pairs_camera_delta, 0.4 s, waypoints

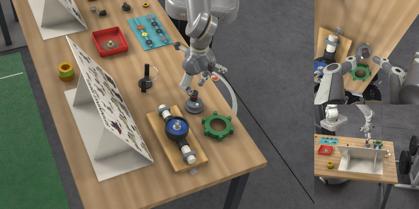R 136 -66 1598, 0 62 78, 70 -56 44, 34, tips 0 -30 176, 30 125 157, 0 28 178, -30 123 159. Camera 1272, 3 -65 -76

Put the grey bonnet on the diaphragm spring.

position x=-2 y=+25 z=+28 grip=+1 thumb thumb_x=+0 thumb_y=+0 thumb_z=+0 middle middle_x=+0 middle_y=+0 middle_z=+0 ring ring_x=+0 ring_y=+2 ring_z=-2
